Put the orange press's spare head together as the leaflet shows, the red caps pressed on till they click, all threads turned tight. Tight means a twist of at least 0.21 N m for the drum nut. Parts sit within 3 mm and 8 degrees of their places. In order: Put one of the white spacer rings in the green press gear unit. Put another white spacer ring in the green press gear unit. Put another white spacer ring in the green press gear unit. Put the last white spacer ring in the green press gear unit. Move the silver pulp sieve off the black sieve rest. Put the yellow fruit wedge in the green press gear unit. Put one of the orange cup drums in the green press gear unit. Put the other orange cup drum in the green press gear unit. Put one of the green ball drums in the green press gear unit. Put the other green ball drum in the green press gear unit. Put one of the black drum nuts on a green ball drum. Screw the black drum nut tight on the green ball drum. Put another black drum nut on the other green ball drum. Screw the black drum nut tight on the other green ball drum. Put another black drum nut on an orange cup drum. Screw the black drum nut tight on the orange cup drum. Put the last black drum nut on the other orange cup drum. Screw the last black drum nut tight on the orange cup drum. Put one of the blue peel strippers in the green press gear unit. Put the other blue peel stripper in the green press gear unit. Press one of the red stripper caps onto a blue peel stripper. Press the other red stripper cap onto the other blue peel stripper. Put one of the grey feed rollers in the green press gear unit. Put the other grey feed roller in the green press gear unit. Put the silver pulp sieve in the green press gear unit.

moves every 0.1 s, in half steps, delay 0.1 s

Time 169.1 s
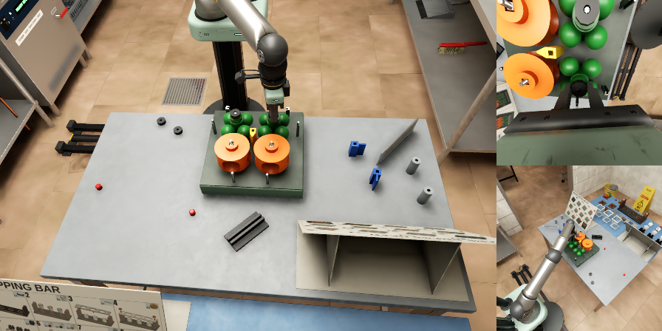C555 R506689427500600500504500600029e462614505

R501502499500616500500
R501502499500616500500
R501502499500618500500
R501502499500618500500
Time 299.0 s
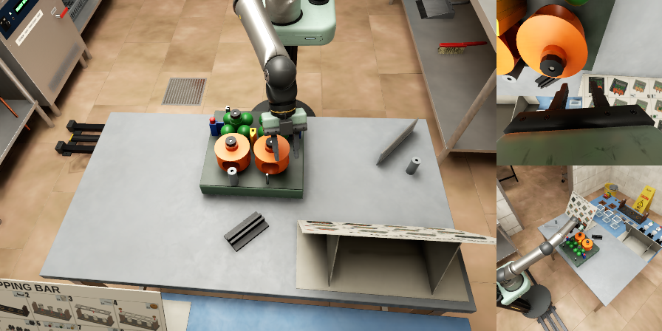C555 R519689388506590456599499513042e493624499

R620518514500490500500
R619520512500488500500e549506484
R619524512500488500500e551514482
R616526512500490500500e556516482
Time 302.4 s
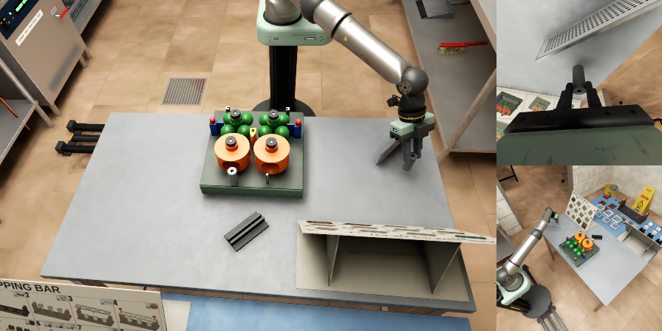C555 R603707395517590459593500537025e540640491

R381458482500520500500e424456507
R381460482500520500500e429462509
R380460483500520500500
R380460483500518500500
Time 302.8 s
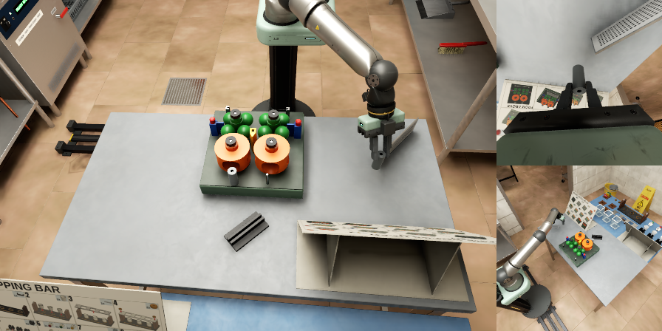C555 R573697391510590457598500521025e519628493

R381458482500518500500
R381460482500520500500
R380460483500520500500e451488511
R380460483501518501500e455494512
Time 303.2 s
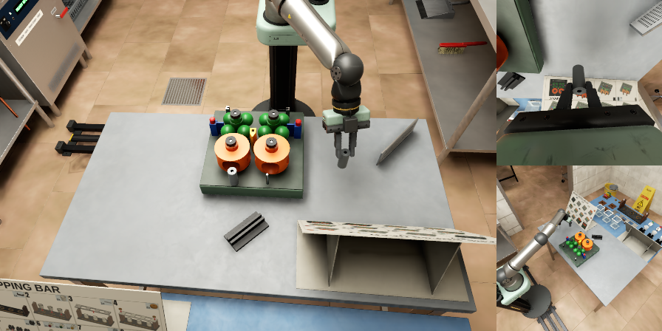C555 R546688387503590456600500507025e507623496

R380462483500518500500e461496509
R381462482499520501500e465500508
R378468482499520501500
R380484483500520500500
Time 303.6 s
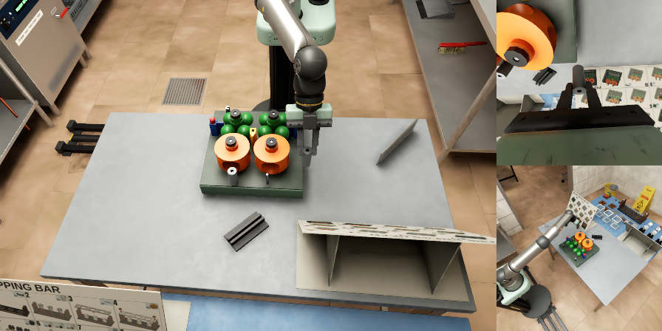C555 R523680384497590456600500494025e501623498

R388500486500518500500
R428526488500512500500
R469546495
R494536497
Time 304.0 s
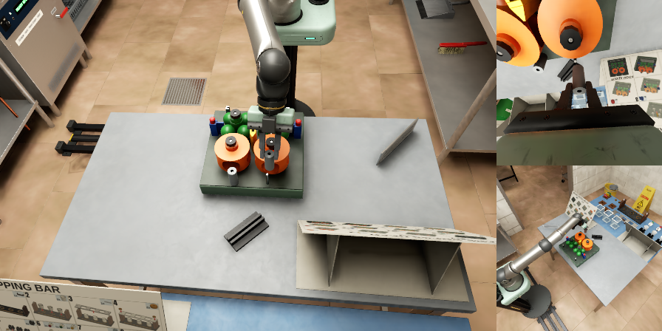C555 R500681382492590456598499482025e496628497

R500514500
hold
hold
hold
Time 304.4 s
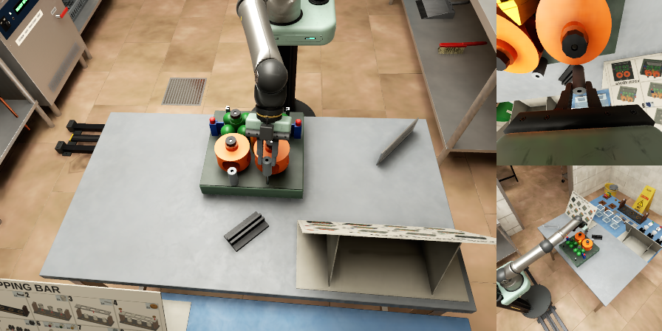C555 R499686381492590456598500481025e495629497

R500500500
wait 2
R500506500
R500514500
R500518500
R500516500
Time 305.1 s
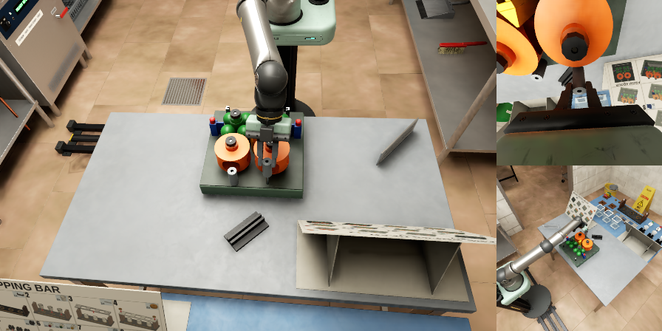C555 R499688381492590456598500481025e495630497

R500510500
hold
hold
hold
R500524500
